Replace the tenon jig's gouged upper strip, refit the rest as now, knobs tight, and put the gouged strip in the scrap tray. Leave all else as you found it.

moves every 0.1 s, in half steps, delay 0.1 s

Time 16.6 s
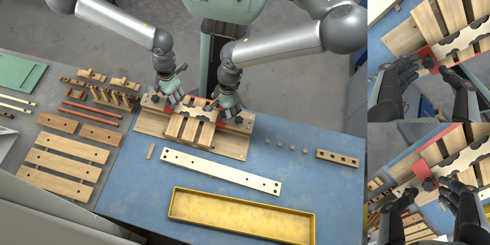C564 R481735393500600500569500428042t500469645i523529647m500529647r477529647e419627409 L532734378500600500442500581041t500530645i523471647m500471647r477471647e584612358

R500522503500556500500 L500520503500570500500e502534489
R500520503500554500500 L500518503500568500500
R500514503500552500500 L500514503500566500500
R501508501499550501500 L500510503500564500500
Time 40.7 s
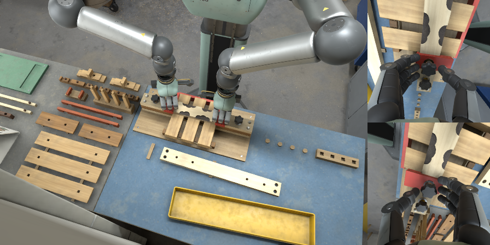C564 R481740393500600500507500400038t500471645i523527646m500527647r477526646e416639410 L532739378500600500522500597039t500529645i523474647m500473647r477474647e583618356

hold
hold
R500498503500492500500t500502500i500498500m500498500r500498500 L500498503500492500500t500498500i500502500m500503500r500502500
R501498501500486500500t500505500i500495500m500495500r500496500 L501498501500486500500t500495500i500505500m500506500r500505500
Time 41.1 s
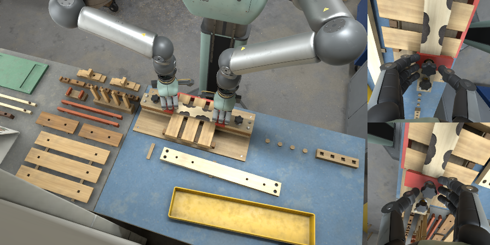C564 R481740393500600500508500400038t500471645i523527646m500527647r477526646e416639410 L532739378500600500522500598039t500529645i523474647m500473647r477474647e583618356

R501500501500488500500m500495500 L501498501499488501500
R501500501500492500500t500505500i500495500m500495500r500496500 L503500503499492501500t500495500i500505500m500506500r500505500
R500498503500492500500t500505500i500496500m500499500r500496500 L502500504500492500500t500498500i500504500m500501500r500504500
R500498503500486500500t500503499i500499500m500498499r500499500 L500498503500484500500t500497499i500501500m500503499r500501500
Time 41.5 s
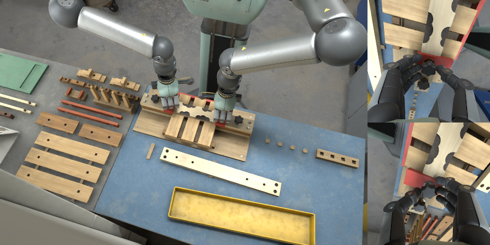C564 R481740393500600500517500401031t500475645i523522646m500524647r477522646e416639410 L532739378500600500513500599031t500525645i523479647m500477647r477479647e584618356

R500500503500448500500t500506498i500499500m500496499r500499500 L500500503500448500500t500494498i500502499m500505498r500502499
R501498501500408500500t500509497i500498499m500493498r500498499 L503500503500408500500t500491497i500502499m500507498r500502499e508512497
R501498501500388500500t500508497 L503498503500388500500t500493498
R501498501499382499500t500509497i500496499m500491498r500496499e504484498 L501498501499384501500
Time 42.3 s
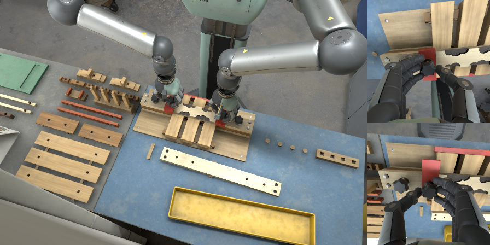C564 R481740393500600500600500495029t500478645i523517645m500524647r477517645e417636409 L532739378500600500406500535028t500522644i523483646m500476647r477483646e587624354

R503498503500382500500 L502498504501382501500m500511497e510516498
R502498504500382500500 L500498506500382500500i500502499
R502498504500384500500e505486497 L500498506499386501500t500492498m500512497r500501499
R502498504501384499500 L499498507499386501500
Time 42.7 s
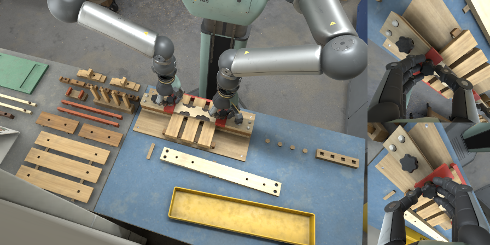C564 R481740393500600500568500573029t500477645i523517645m500524647r477517645e419632408 L533739377500600500413500450028t500522645i523485645m500476647r477484646e589628354

R500498506501384499500e504484498 L499498507500384503500
R500498506499384499500 L497498506500382503500
R500498506499384499500e508484497 L497498506499384501500e504514498
R499500504500384500500 L495498506500384500500
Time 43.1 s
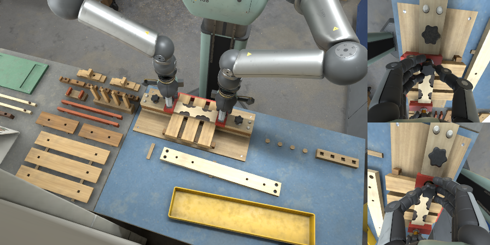C564 R482740393500600500488500599029t500477645i523517645m500523647r477517645e420629408 L533739377500600500482500402028t500523645i523485645m500477647r477485645e592632353

R499498504500382500500 L495498506501384501500
R499498504500384500500e508484497 L495498503500386503500e506516500
R499500504501384499500 L495498503499384501500
R497498503500384497500e508482500 L495498503499384501500
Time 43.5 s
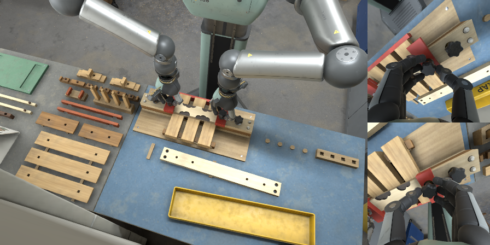C564 R482740393500600500416500554029t500477645i523517645m500524647r477517645e422626407 L533739378500600500563500423028t500523645i523485645m500477647r477485645e593635353

R497498503499384499500 L495500503499384501500e501502499
R497498503499384499500 L496500502499386501500e494486500
R497498503500384500500e493510502 L494498500499384501500
R497500503500384500500 L494498500499384501500
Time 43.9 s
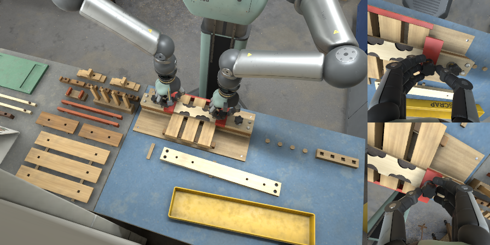C564 R482740393500600500405500470029t500477645i523517645m500524647r477517645e424621406 L533739378500600500600500498028t500523645i523485645m500477647r477485645e593636353

R499500501500384497500t500510497i500499500r500499500 L497498500499384501500e503514500
R499498501499390499500 L497498500499390501500
R499498501500430500500 L497500500499432501500
L500500500500476500500
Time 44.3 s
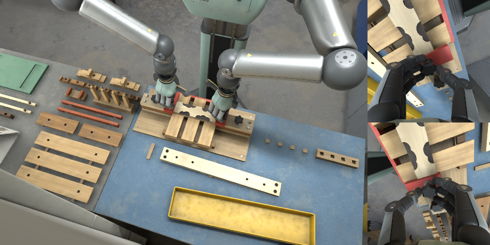C564 R481740393500600500455500411029t500478645i523516645m500524647r477516645e424622407 L533739378500600500571500571028t500523645i523485645m500477647r477485645e593638352

hold
hold
R500500500500506500500t500507498m500492498 L500498500500508500500t500493498m500507498
R500500500500512500500t500502499m500497499 L500498500499514501500t500497499m500502499
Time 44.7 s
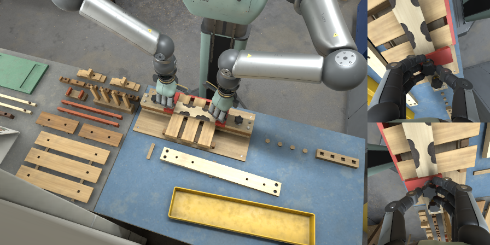C564 R481740393500600500458500409029t500478645i523516645m500524647r477516645e425621406 L533739378500600500568500574028t500523645i523485645m500477647r477485645e594639352

R500498500500512500500t500499500m500501500 L500500500499512501500t500501500m500499500
R500498500500518500500i500501500r500501500 L500500500500518500500i500499500r500499500
R500500500500554500500t500499500i500502500m500501500r500502500 L500500500500554500500t500501500i500498500m500499500r500498500e493486502
R501500501499594501500m500502500 L499498501500594500500t500501500m500499500
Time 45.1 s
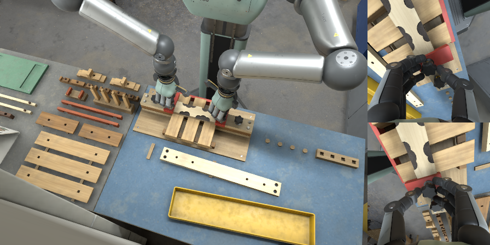C564 R481740393500600500446500416032t500476645i523516645m500525647r477516645e424622406 L533739378500600500578500563031t500525645i523485645m500476647r477485645e594639352

R500498503499614501500t500497500i500504500m500504500r500504500e489514503 L499498501500614500500t500502500i500496500m500497500r500496500
R500498503500616500500t500495500i500508501m500504500r500507501 L500498500499618499500t500504500i500492501m500496500r500492501
R501498501500618500500i500508501m500502500r500508501 L501498501499618499500t500504499i500491501r500492501
R501500501501616501500m500500499e494514500 L500498503501614499500m500499499r500493501e493484502
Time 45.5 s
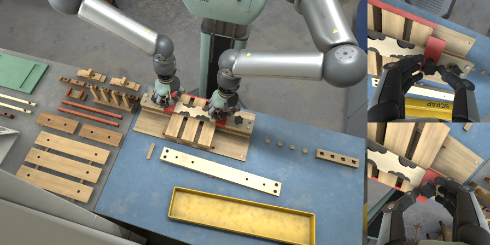C564 R481740393500600500401500484038t500472645i523522646m500528647r477521646e422625407 L532739378500600500599500484037t500528645i523480645m500473647r477479645e593635353

R500500503500616503500t500499500r500504501 L500500503501616499500t500500499i500495501
R500498503499618501500t500501499i500502500m500499499 L500500503500618500500t500499500r500497501
R500498503500618500500t500501500 L503498503500618500500e492482503
R501498501500616500500r500501500 L500498503499616499500
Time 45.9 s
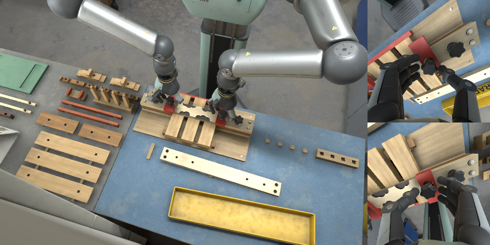C564 R481740393500600500425500566039t500471645i523526646m500527646r477526647e420629408 L532739378500600500552500414039t500529645i523474646m500473646r477474646e591632353

R501500501501616501500e497514500 L500498503500616497500
R501500501501616501500 L501498501501616499500
R501498501500618503500 L501498501500616500500e495482503
R501498501499618501500 L501500501500616500500
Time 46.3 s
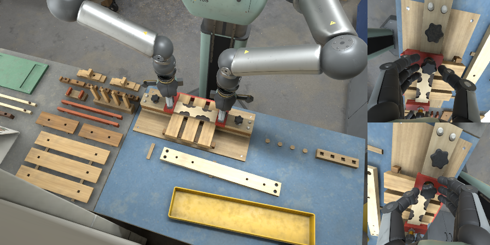C564 R481740393500600500502500600039t500471645i523527646m500527646r477527647e419632408 L532739378500600500467500406038t500529645i523474646m500473646r477473647e589628353

R502500504500616500500e496512502 L501500501500616500500e490480505
R500498503500616500500 L500498503501618499500
R500498503501616501500 L500498503500618497500
R500500503501616501500 L500500503500616500500
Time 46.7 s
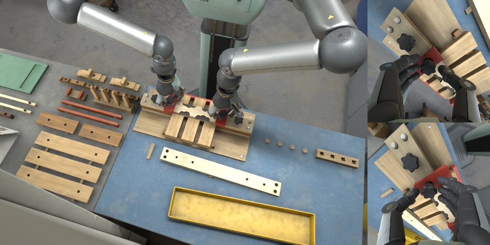C564 R481740393500600500578500563039t500471645i523527646m500527646r477527647e418635409 L532739378500600500407500464038t500529645i523474646m500473646r477473647e587624354

R501498501499618501500e497512500 L501498501500616500500e492480506
R501498501499618501500 L503498500500616500500
R501498501500616500500e499504501 L503498503500616500500
R501500501501616501500e505488497 L500498503501616499500e497496500
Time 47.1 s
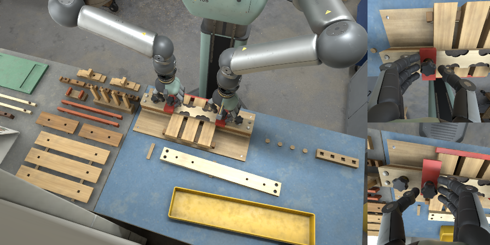C564 R481740393500600500598500480039t500471645i523527646m500527646r477527647e417638409 L532739378500600500413500549038t500529645i523474646m500473646r477473647e585620356

R501498501501616501500e505488497 L500500503501616499500e503508497
R501498501500618500500 L501500501500618500500
R501498501500616500500 L501498501500616500500
R502500504500610500500e499510501 L500498503500610500500
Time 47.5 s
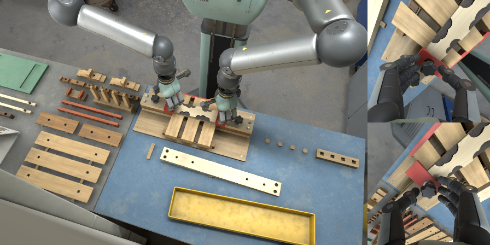C564 R481740393500600500548500412039t500471645i523527646m500527646r477527647e417637409 L532739378500600500481500598038t500529645i523474646m500473646r477473647e585619356

R500498503499568501500 L500498503500568500500
R500498503499524501500 L501498501500524500500
hold
hold
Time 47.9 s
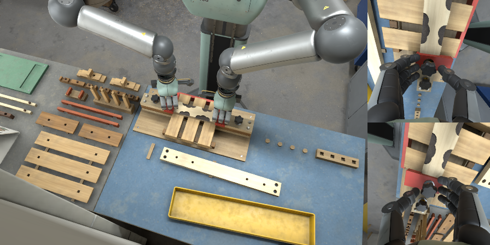C564 R481740393500600500508500400039t500471645i523527646m500527646r477527647e417638409 L532739378500600500523500597038t500529645i523474646m500473646r477473647e583617356

hold
hold
R500498503500492500500t500504500i500497500m500497500r500496500 L500498503500494500500t500497500i500503500m500503500r500503500
R501498501500486500500t500506500i500496500m500496500r500495500 L500498503500488500500t500495500i500504500m500504500r500505500
R501500501500488500500i500496500m500496500r500495500 L501500501500488500500i500505500m500504500
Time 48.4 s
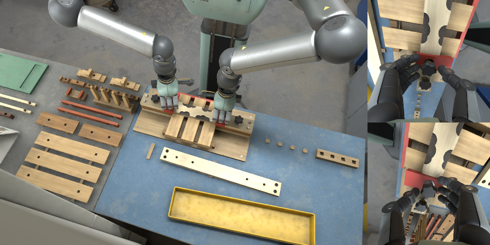C564 R481740393500600500510500401038t500472645i523526646m500527646r477527647e416638410 L532739378500600500521500598037t500528645i523474646m500473646r477474647e583617356

R501500501500492500500t500506500i500496500m500496500r500495500 L501500501499490499500t500495500i500504500m500504500r500505500
R501498501500494500500t500500499i500496500m500501500r500496500 L501498501499492499500t500495500i500504500m500505500r500504500
R501498501500486500500t500503499i500499500m500499500r500499500 L501498501500486500500t500498499i500500499m500501500r500501500
R501500501500448500500t500507497i500499499m500497499r500499499 L501498501499448501500t500495498i500501499m500503499r500501499
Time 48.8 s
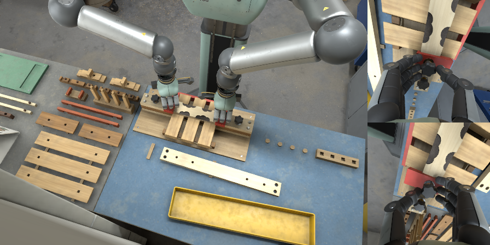C564 R481740393500600500517500401031t500476645i523522646m500524647r477521647e417638409 L532739378500600500513500599030t500524645i523479646m500476647r477479647e583617356

R501498501500406500500t500511497i500498499m500494499r500497499 L501500501499406501500t500491497i500502499m500505498r500502499e508512497
R501498501500386500500 L501500501499388501500r500503499
R501498501499384499500i500498500m500494499e504484498 L501498501499384501500i500503500m500506499
R503498500499384499500i500498500m500492498r500498499 L501498501499384501500t500492498m500507499r500503500
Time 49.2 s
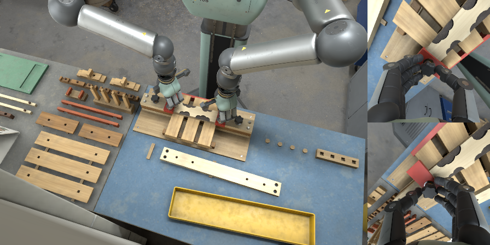C564 R481740393500600500569500428029t500478644i523520645m500525647r477518646e417637409 L532739378500600500457500590029t500523644i523481645m500476647r477481646e585620356

R504498501500382500500i500498500 L501498501501384501500i500502500m500508498
R504498501500382500500t500508498e507484495 L503498503501382501500t500492498i500502500m500509498e511518497
R503498503501384499500r500499500 L503498503499384501500m500510498r500502500
R504498504500384500500 L502498504499384501500i500502500
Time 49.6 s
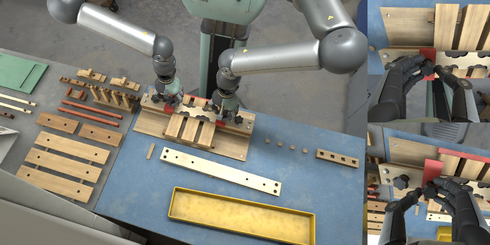C564 R481740393500600500600500506029t500479644i523518645m500525647r477516645e418634409 L532739378500600500403500525029t500522644i523483645m500475647r477484646e587624354

R504498504500384500500e507486495 L503498505500384500500t500492498m500510498
R503498505501384499500 L503498505500384500500
R503498505501384499500e507484498 L500498506499384501500e507516495
R502498507499382499500 L500498506499384501500
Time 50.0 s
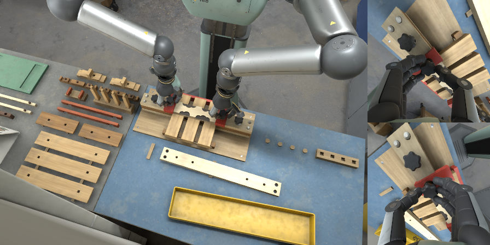C564 R481740393500600500560500580029t500478645i523517645m500524647r477516645e419631408 L533739377501600500419500442028t500522645i523485645m500476647r477485646e590628353

R502498507499384499500e508484497 L499498507500386503500e507516498
R500498506500382500500 L497498506500382503500
R499498507500382500500 L497498506499382501500
R497498506500384500500t500509497i500499500m500491498e508484497 L497500506499384501500e503516500
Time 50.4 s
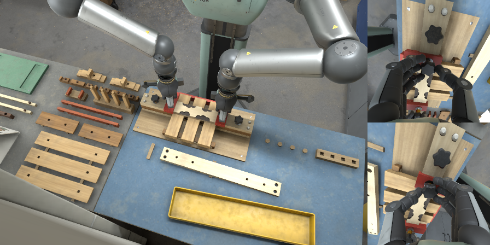C564 R482740393500600500477500597029t500478645i523517645m500524647r477516645e421627407 L533739377500600500492500400028t500522645i523485645m500476647r477485646e592631353

R497500506500382500500 L495500506499384501500
R497500506501384499500 L496498504501384501500
R497500503501384499500e510482498 L496498504501384501500e507516498
R497498503500384500500 L495500503499386501500
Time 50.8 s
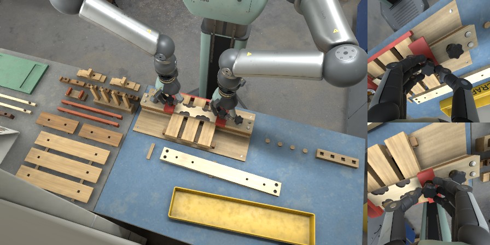C564 R482740393500600500410500544028t500479645i523517645m500524647r477516645e423624407 L533739378500600500571500430028t500522645i523485645m500476647r477485646e593635353

R496498504500384500500e496506502 L495500503499384501500e497498500
R497498503499384499500 L496498502499382501500e497488500
R496498502499384499500 L496498502499384501500
R497496503500384500500 L496496502499386501500e504506498
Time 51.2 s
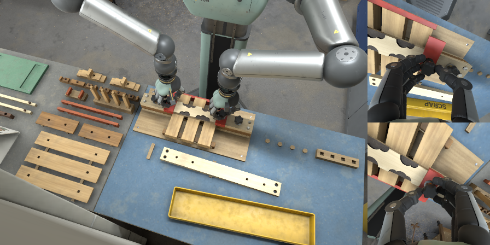C564 R482740393500600500408500460028t500479645i523517645m500525647r477516645e424623407 L533739378500600500600500509028t500522645i523485645m500476647r477485646e593635353

R499492501500392500500 L497492500500392503500
R500492500500432500500 L497492500499430501500
R499496501500476500500 Lt500492498i500499500
R499498501 Lt500493498r500499500
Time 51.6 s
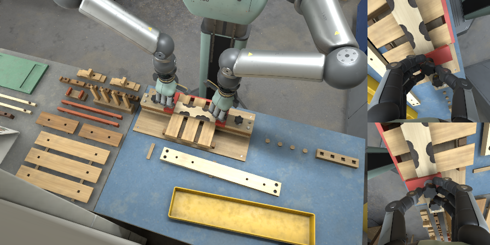C564 R481739393500600500458500409028t500479644i523517645m500525647r477516645e425619407 L533738378500600500569500573028t500522645i523485645m500476647r477485646e593637352

L500498500500500500500
L500498500
Lt500492498
Lt500491497i500501500m500510497r500501500
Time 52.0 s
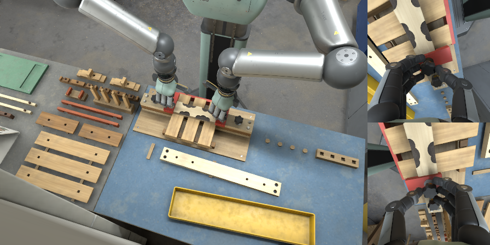C564 R481738393500600500459500409028t500479644i523517645m500525647r477516645e425619407 L533738378500600500567500574028t500522645i523484645m500476647r477485646e593637352

R500496500 L499494501
R500488500t500508498m500489497r500499500 L499488501
R499480501 L499480501
R500474503 L500474500e503472503
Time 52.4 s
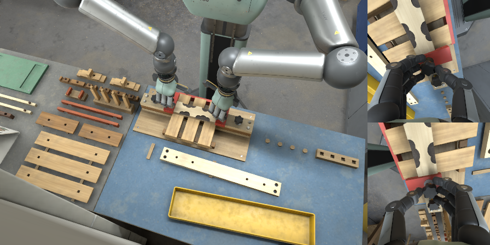C564 R481738393500600500459500409028t500479644i523517645m500525647r477516645e425619407 L533737378500600500568500574028t500522645i523485645m500476647r477485646e593636352

R494476513500522500500 L513476506500520500500e507454507
R482484529500560500500 L529484515500552500500e517460508
R472494547500586500500e455516532 L545494522500574500500t500493498e533480508
R465502554500594500500e444536539 L558502525500580500500e544494510
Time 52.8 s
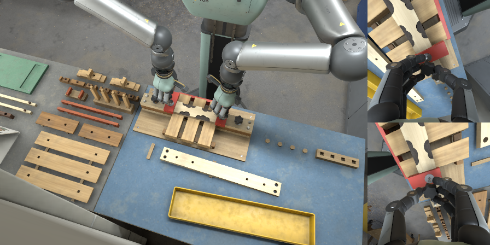C564 R479733396500600500441500419028t500479645i523517645m500525647r477515645e422616411 L535733379500600500580500560028t500521645i523485645m500475647r477485646e595629354

R464506556501596501500e444538541 L567506527501580499500
R462508557501598501500e446546546 L574508528501580499500
R470508548499580501500e451542542 L562510526501564499500
R482506532499548501500e470528527 L539510516499538499500
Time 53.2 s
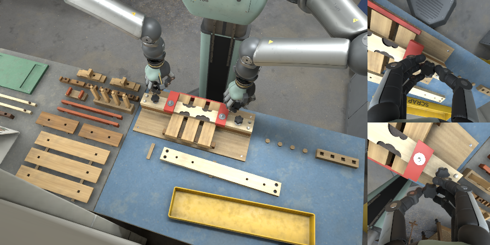C564 R471734407500600500403500477028t500479645i523517645m500525647r477515645e410624420 L549734384500600500600500505028t500521645i523485645m500475647r477485646e607628356

R491504516501526501500e487512512 L519508509499518499500
R494504510501518501500e492504506 L513508506501512499500
R494506510500518500500e493504507 L512508505501512499500e516518501
R496506513500518500500e485528514 L512508505500512500500e518522500
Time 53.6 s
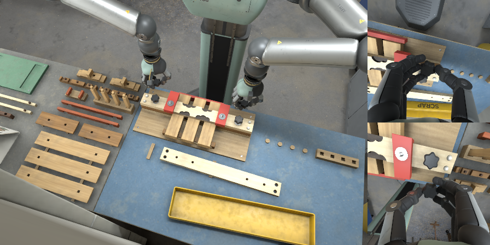C564 R468736412500600500400500504028t500479645i523517645m500525647r477515645e405628424 L555736387500600500599500484028t500521645i523485645m500475647r477485646e611629356

R498504514500518500500e469586529 L512508508499510501500e517516502
R494504513500518500500e467612540 L512506508500510500500e511510502
R487508512500518500500e477602541 L510508506500512500500
R489530512499518501500e490564523 L509530505499510499500
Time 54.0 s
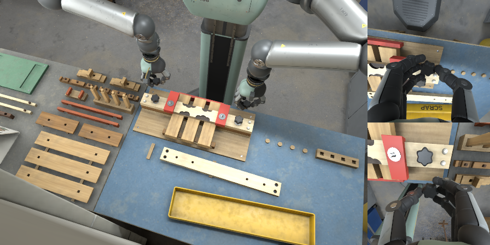C564 R467737415501600500402501518028t500479645i523517645m500525647r477515645e400643430 L557738388500600500597500476028t500521645i523485645m500475647r477485646e615633357

R495560512499516501500e499528504 L507560504500506500500
R499580507500510500500e508514491 L506576503
R501586501e506522490 L504578501
R501568501e509528492 L501560501
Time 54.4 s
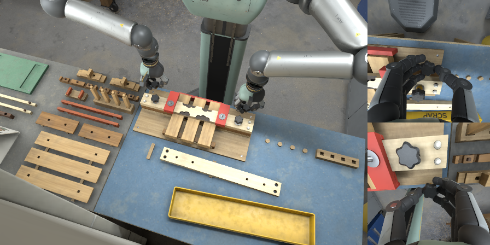C564 R465749417500600500404500529028t500479645i523517645m500525647r477515645e399652433 L559749388500600501596500471028t500521645i523485645m500475647r477485646e615642356

R499542504 L500538503
R500520503 L499518504
R500508503 L499508504
R501502501
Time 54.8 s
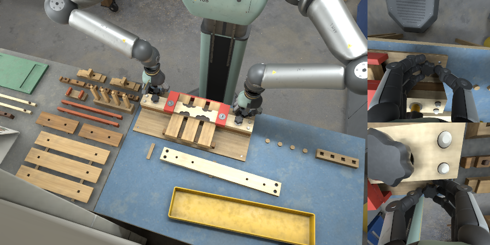C564 R465760417500600501404500529028t500479645i523517645m500525647r477515645e400657432 L559759388500600500596500471028t500521645i523485645m500475647r477485646e614649356

L501502501
hold
hold
Rt500505499r500501500
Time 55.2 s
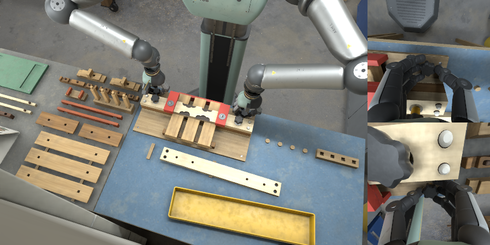C564 R465760417500600500404500529028t500479645i523517645m500525647r477515645e400657432 L559759388500600500596500471028t500521645i523485645m500476647r477485646e614650356

Rt500503500i500502501m500491498r500502501
Rm500492498
Rt500503499m500493498r500502501
R501500501 Lm500512496
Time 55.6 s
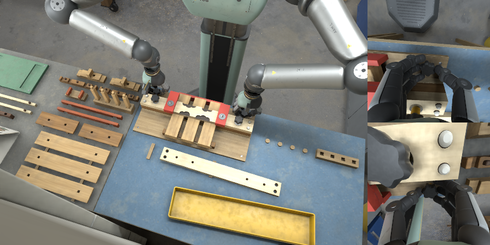C564 R465760417500600500404500529029t500478646i523518646m500525647r477517646e400657432 L559759388500600500596500471028t500521645i523485645m500476647r477485646e614650356

Ri500501500
Rr500501500
hold
Rt500502499m500496499 Lt500495499m500507498
Rt500501500m500499500r500499500 Lt500499500m500501500
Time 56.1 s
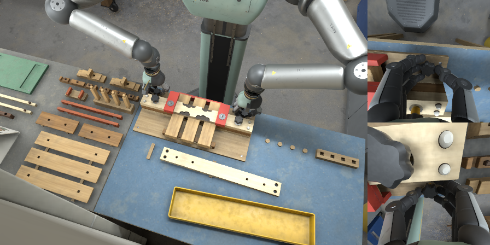C564 R465760416500600500404500529029t500478645i523519646m500524647r477518646e400657432 L559759388500600500596500471028t500522645i523485645m500476647r477485646e614650356

Rt500499500m500501500r500499500 L500498500t500501500i500499500m500499500r500499500
Ri500501500r500501500
Rt500499500m500501500r500502500 Lt500501500i500498500m500499500r500498500
Rt500498500i500502500m500501500r500503500 Lt500501500i500498500r500498500
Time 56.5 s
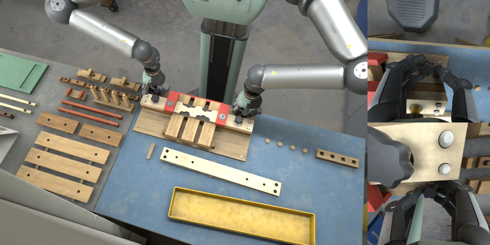C564 R465760416500600500404500529032t500477645i523519646m500526647r477517646e400657432 L559759388500600500596500471031t500523645i523484645m500474647r477485646e614650356

Rt500495500i500505500m500504500r500505500 Lt500504500i500495500m500496500r500495500
Rt500493500i500508500m500506500r500509500 Lt500508500i500490501m500494500r500489501
Rm500505499 Lt500506500m500495500
Rt500497499m500502499 Li500493501m500498500r500492501
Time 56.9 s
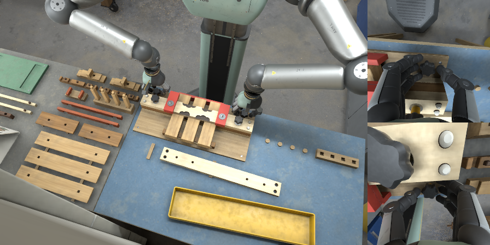C564 R465760416500600500404500529040t500472645i523525646m500530647r477524646e400657432 L559759388500600500596500471040t500527645i523478646m500470647r477478646e614650356

Rm500499499 Lm500501499
Rm500497500 Li500498500m500503499
R500494500 L500496503m500503500
R500484500 L503484503i500499500
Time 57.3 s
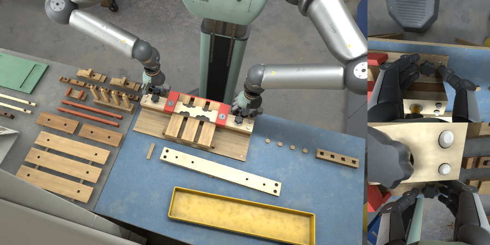C564 R465760416500600500404500529042t500470645i523528646m500530646r477527646e400657432 L559759388500600500596500471042t500530645i523473646m500470646r477473647e614650356

R501466501 L501466501
R502440504 L501440501
R501422501499516501500e499432489 L501422501499516499500
R501422499500554503500 L499424499499554499500
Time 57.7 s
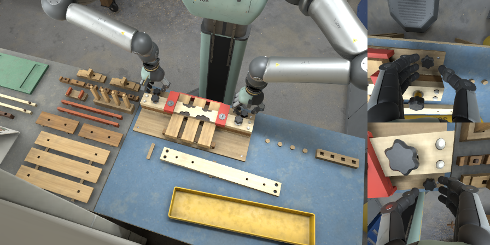C564 R465751416501600500405501531041t500470645i523528646m500528646r477528646e399653432 L559750388500600500595500470040t500530645i523473646m500472647r477473647e615645356

R503434494501588501500e506426490 L496434496500586500500e500440506
R501456490503600500500e507442493 L494454492501598499500e500456506
R501470484501604501500e505466494 L491470489501602499500e497470503
R502486483500602500500e504490496 L488488487501600499500e496486499
